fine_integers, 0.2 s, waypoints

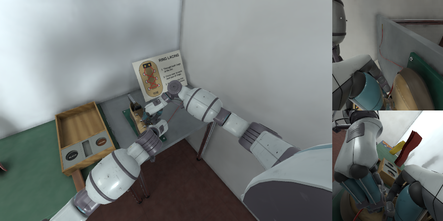R 645 -148 905, 6 31 -95, -8 95 31, 0, tips 24 48 133, 28 66 136, 9 56 80. L 611 -155 910, 81 21 -55, -21 98 6, 7, tips 21 -38 153, 24 -77 155, 9 -54 93. Base. Head -23 45. Camera 122 -32 1536, 64 -28 -71, -40 -92 0
64482,-14764,90521,-1137,30295,4826,0,2414,4801,13299,2764,6565,13561,877,5583,7986,61142,-15484,91005,-1908,21526,1872,722,2106,-3818,15314,2359,-7730,15492,862,-5431,9286,0,0,0,-4069,7923

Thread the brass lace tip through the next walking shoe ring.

64773,-14747,90728,-1215,29909,4780,0,2539,5580,12890,2915,5759,13059,876,5586,7968,60657,-15602,91205,-1907,21527,1869,709,2103,-3834,15314,2360,-7713,15492,861,-5439,9306,11,1,-1,-4051,7933
